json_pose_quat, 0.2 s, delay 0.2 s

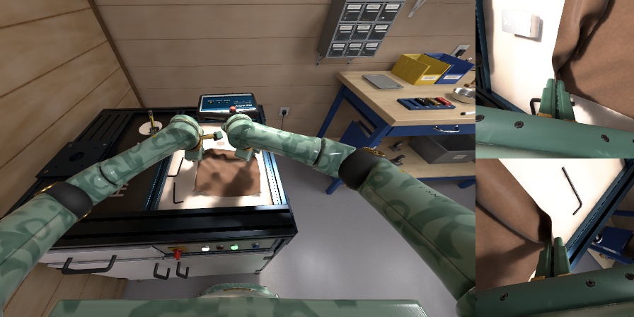R 568 -56 939, 47 -23 -85, 76 -39 52, 2. L 573 144 939, 52 0 -86, -86 2 -52, 2. Base. Head 0 49. Camera 139 0 1387, 66 0 -75, 0 -100 0
{"right": {"position": [0.568, -0.056, 0.939], "rotation": [0.229, 0.821, 0.503, 0.143], "gripper": 0.002}, "left": {"position": [0.573, 0.144, 0.939], "rotation": [0.191, -0.673, 0.689, -0.188], "gripper": 0.002}, "base": [0.000, 0.000, 0.000], "head": [0.000, 0.850]}

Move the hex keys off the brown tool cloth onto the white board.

{"right": {"position": [0.578, -0.057, 0.924], "rotation": [0.234, 0.827, 0.491, 0.144], "gripper": 0.004}, "left": {"position": [0.583, 0.144, 0.924], "rotation": [0.196, -0.672, 0.688, -0.193], "gripper": 0.000}, "head": [0.002, 0.851]}
